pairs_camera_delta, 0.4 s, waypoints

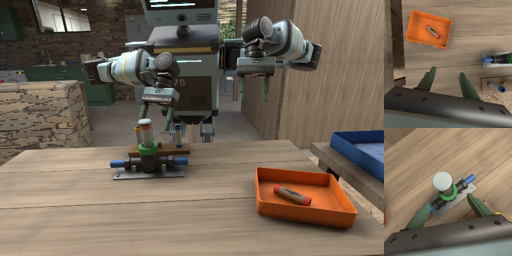R -123 -9 676, -20 96 -19, -91 -12 39, 88. L 192 -93 652, -6 100 -1, -97 -6 24, 55. Camera 380, -3 -93 -36

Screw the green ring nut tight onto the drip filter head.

R: position x=-17 y=-53 z=+5 rotation rx=+1.1 ry=-20.3 rz=-8.3 grip=+4 | L: position x=+0 y=+0 z=+0
